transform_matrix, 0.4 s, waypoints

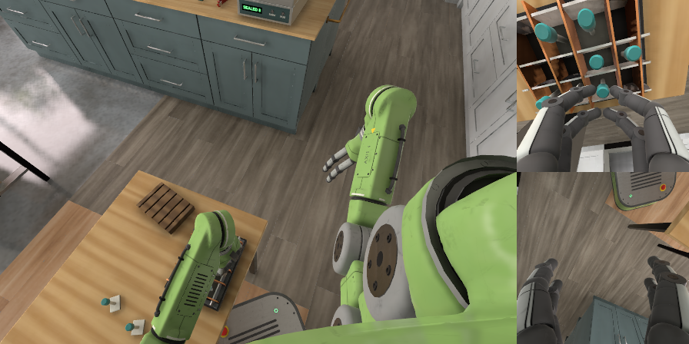R 384 -414 973, 0 0 -100, 19 98 0, 126, tips 18 -74 147, 18 74 147, -18 74 147, -18 -74 147. L 299 7 826, 0 0 -100, 59 -81 0, 19, tips 18 17 146, 18 -18 146, -18 -9 143, -18 8 143. Base. Camera 97 -24 1594, 51 -17 -84, -32 -95 0
right matrix: -0.982 0.191 0.000 0.384 0.191 0.982 0.004 -0.414 0.001 0.004 -1.000 0.973; gripper: 0.126; thumb: 0.018 -0.074 0.147; index: 0.018 0.074 0.147; middle: -0.018 0.074 0.147; ring: -0.018 -0.074 0.147
left matrix: 0.811 0.586 0.001 0.299 0.586 -0.811 0.003 0.007 0.002 -0.002 -1.000 0.826; gripper: 0.019; thumb: 0.018 0.017 0.146; index: 0.018 -0.018 0.146; middle: -0.018 -0.009 0.143; ring: -0.018 0.008 0.143
base: 0.000 0.000 0.000

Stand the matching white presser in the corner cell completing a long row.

right matrix: -0.983 0.185 0.000 0.384 0.185 0.983 -0.003 -0.413 -0.001 -0.003 -1.000 0.973
left matrix: 0.806 0.593 0.002 0.302 0.593 -0.806 0.001 0.016 0.003 0.000 -1.000 0.848; gripper: 0.024; thumb: 0.018 0.020 0.146; index: 0.018 -0.020 0.146; middle: -0.018 -0.019 0.146; ring: -0.018 0.019 0.146
base: 0.000 0.000 -0.001
